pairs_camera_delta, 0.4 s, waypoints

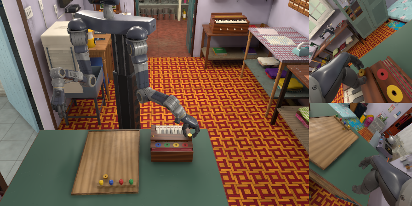R -545 56 1500, 0 83 56, 12 56 -82, 64, tips 15 7 125, 24 86 125, 6 86 125, -10 40 66, -22 39 59. L 202 182 1421, -1 83 56, -100 -1 1, 28, tips 15 -26 124, 23 -69 126, 7 -69 126, -10 -40 66, -21 -39 59. Base. Camera 1890, 0 -83 -56

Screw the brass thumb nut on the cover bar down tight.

R: position x=+0 y=+0 z=+0 grip=+1 thumb thumb_x=+0 thumb_y=+0 thumb_z=+0 index index_x=+0 index_y=+0 index_z=+0 middle middle_x=+0 middle_y=+0 middle_z=+0 ring ring_x=+0 ring_y=+0 ring_z=+0 little little_x=+0 little_y=+0 little_z=+0 | L: position x=+1 y=+0 z=-1 rotation rx=+0.2 ry=-38.8 rz=-26.6 grip=+1 thumb thumb_x=+0 thumb_y=-1 thumb_z=+0 index index_x=+0 index_y=+0 index_z=+0 middle middle_x=+0 middle_y=+1 middle_z=+0 ring ring_x=+0 ring_y=+0 ring_z=+0 little little_x=+0 little_y=+1 little_z=+1 | base forward=+0 left=+0 turn_left=+0.0
